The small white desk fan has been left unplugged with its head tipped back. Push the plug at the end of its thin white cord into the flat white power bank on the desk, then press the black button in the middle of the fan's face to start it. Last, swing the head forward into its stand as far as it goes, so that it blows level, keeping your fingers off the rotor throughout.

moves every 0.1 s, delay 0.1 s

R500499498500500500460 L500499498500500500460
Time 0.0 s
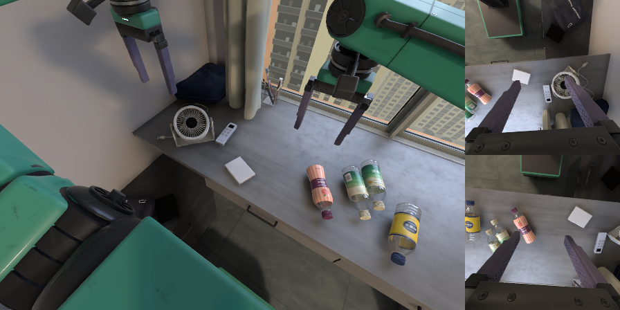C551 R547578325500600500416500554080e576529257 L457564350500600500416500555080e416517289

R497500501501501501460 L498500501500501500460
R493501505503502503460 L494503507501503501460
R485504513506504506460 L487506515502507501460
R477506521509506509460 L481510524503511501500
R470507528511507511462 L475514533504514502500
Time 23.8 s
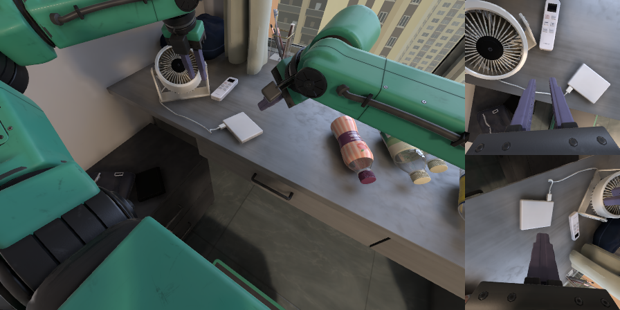C551 R518576348469581549455442567000e579536257 L476572375507595529597501475024e421526303

L473490526512477500500
L476496522510480501500
L480500518508484502500
L486501513506489502500
L492500508505493501500
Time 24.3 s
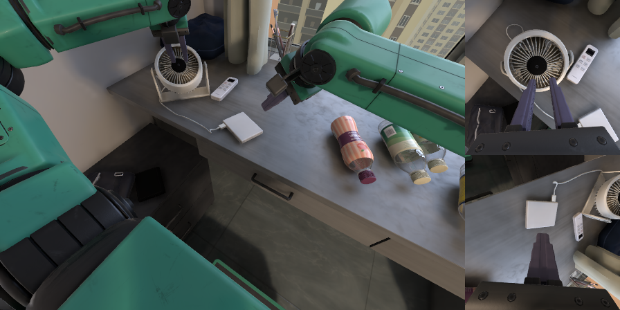C551 R520574345470584545453446570000e579535257 L460566389490587549598500520024e420526302

L496499503
hold
hold
hold
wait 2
R501500499 L500499497
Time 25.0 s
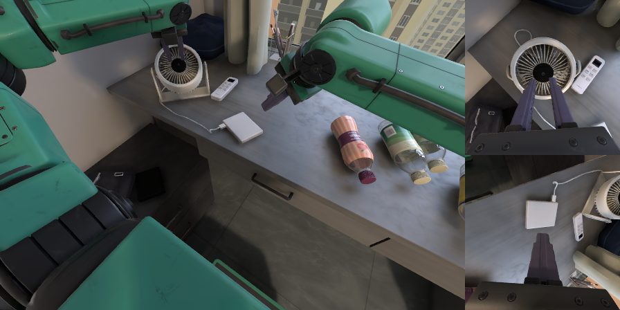C551 R520574345470584545453446570000e579535257 L458567392486585552597500526024e421526302

L501498496
hold
R500499499
hold
R500499499500500499540 L500499499500500500476
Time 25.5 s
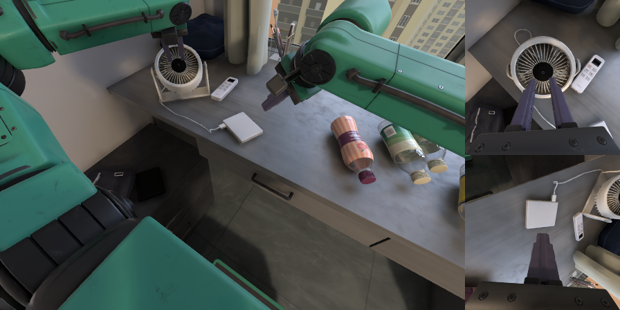C551 R520575346470584545453446570000e579535257 L458566391486585552597500526024e420526302

R500499498500500499540 L499501500
R500499498500500500540 L499503502
R501499499500500501540 L499506506
R501500499500500500540 L498510509500500501500
L498511510
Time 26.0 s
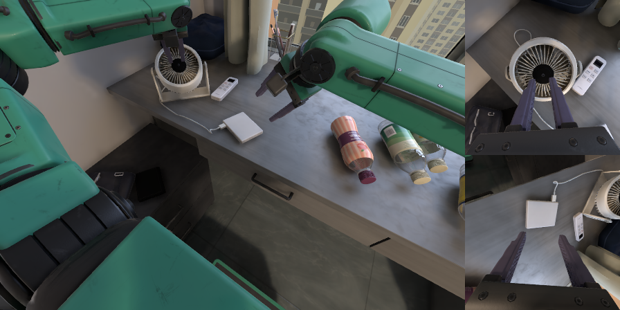C551 R520575346471585544453447570073e579535257 L458569394486585551597500526009e421526303

L498510508
L498509505
L499507502
L500504501
L500502500
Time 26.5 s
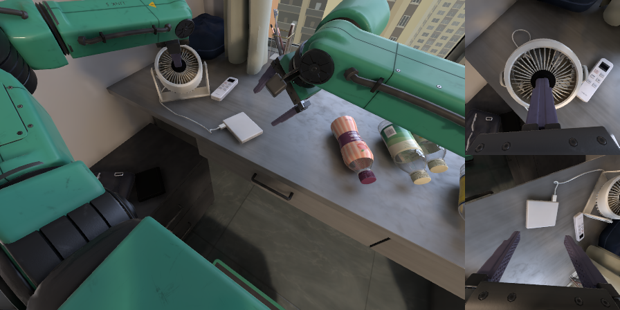C551 R520575345471585544452447570080e578534257 L457574398486585551597501526000e423527305

L500499498
R500499499 L501497497
L501494495
L502492491
L504496485
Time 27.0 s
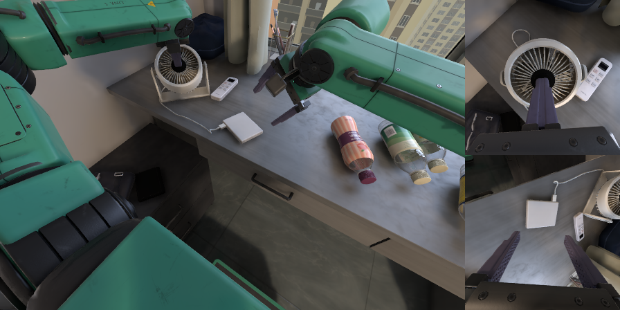C551 R520575345471585544452447570080e578534257 L457573396486585551597501526000e423527304

L505503480499500500500
L505510477497500499500
L506515476497500499500
L506516478498500500500
L504515482498500500500
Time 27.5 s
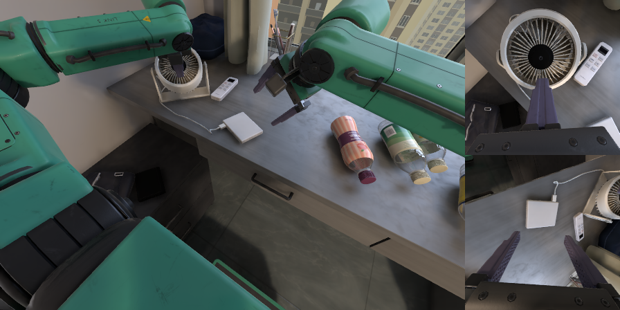C551 R520575346471585544452447570080e578534257 L460578386487586549597500525000e418531302

L502512487
L501508494
L500504498499500500500
hold
hold
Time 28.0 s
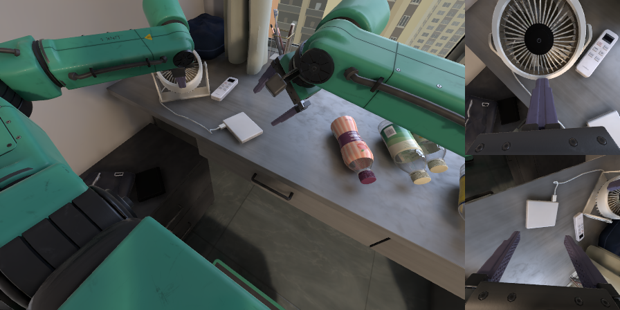C551 R520575346471585544452447570080e578534257 L461583382487587547597501525000e415536302

hold
hold
hold
hold
hold
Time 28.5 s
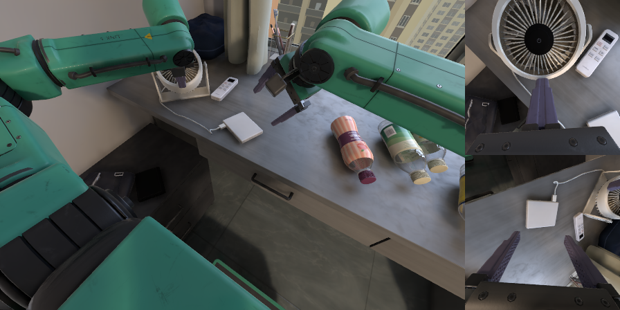C551 R520575346471585544452447570080e578534257 L461583382487587547597501525000e415536302

hold
hold
hold
hold
hold
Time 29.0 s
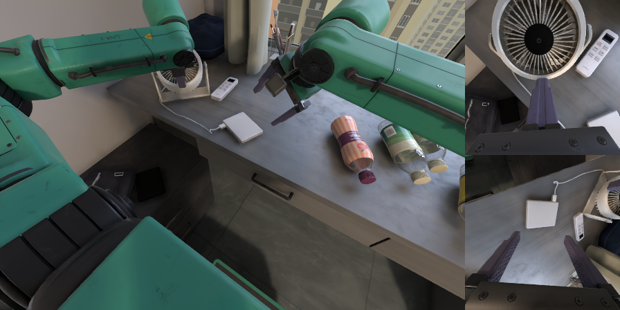C551 R520575346471585544452447570080e578534257 L461583382487587547597501525000e415536302

hold
hold
hold
hold
hold
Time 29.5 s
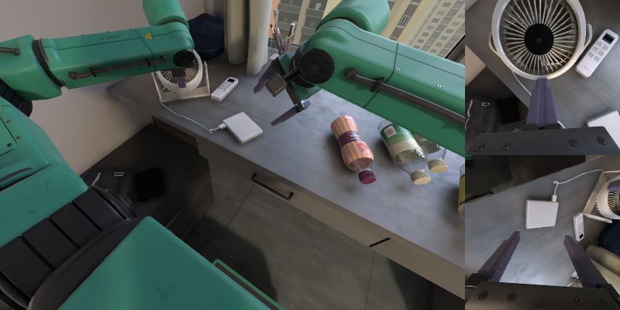C551 R520575346471585544452447570080e578534257 L461583382487587547597501525000e415536302

hold
hold
hold
hold
hold
